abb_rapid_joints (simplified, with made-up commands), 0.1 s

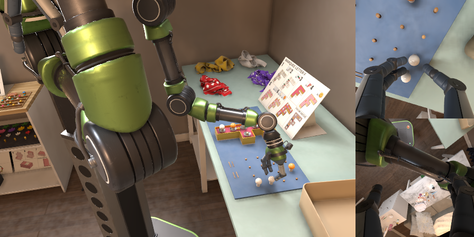R joints 29 79 128 20 115 -14, 234 -343 1599, 0 0 -100, 100 0 0, 126, tips 0 -75 146, 12 74 147, -12 74 147. L joints 10 4 82 32 -61 122, 527 249 870, -2 2 -100, 79 -62 -3, 30, tips 0 24 145, 12 -23 146, -12 -23 147. Torso joints 791. Base. Camera 624 -626 1736, -42 71 -56, 89 45 -9
T_ROB_R: MoveAbsJ [28.8,79.5,127.8,20.0,114.9,-14.1], v10, fine, tool0;
T_ROB_R: g_MoveTo 126.1;
T_ROB_R: Set_thumb [0.0,-74.8,145.6];
T_ROB_R: Set_index [11.5,73.6,146.7];
T_ROB_R: Set_middle [-11.5,73.6,146.7];
T_ROB_L: MoveAbsJ [9.9,3.6,81.7,31.9,-61.3,122.2], v10, fine, tool0;
T_ROB_L: g_MoveTo 29.6;
T_ROB_L: Set_thumb [0.0,23.8,145.1];
T_ROB_L: Set_index [11.5,-23.0,146.5];
T_ROB_L: Set_middle [-11.5,-22.9,146.8];
Set_torso [791.1];
Set_base [0.0,0.0,0.0];

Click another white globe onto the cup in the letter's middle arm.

T_ROB_L: MoveAbsJ [10.1,4.2,77.6,32.9,-58.2,119.9], v200, fine, tool0;
T_ROB_L: g_MoveTo 29.8;
T_ROB_L: Set_thumb [0.0,23.0,145.2];
T_ROB_L: Set_index [11.5,-23.1,146.4];
T_ROB_L: Set_middle [-11.5,-23.0,146.8];
